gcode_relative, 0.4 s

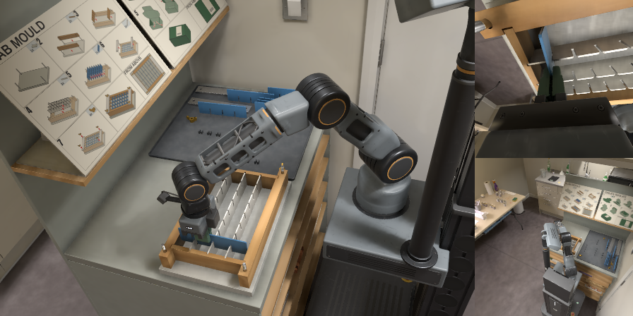R 444 353 92, 0 0 -100, 5 -100 0, 2. Base. Camera 18 934 968, 34 -66 -67, -92 -37 -10

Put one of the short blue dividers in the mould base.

G91 G1 X0.0 Y0.2 Z-25.4 A0.0 B0.0 C-0.5 S0.4
